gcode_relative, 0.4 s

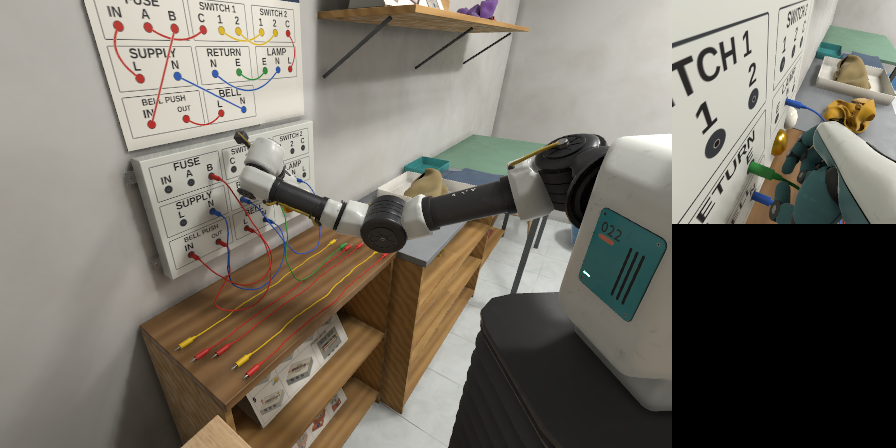R 570 -580 1026, 38 -30 -87, -62 -78 0, 2, tips 17 34 106, 18 58 107, 6 44 68, -10 40 61, -21 40 56. Base. Camera 423 307 1404, -4 -88 -47, -100 4 0

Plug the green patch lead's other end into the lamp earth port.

G91 G1 X-41.3 Y16.8 Z29.8 A-1.1 B5.9 C7.0 S10.2
M100 (index) -0.9 1.3 0.0
M100 (ring) 0.0 0.1 3.4
M100 (little) -0.4 -0.9 1.2
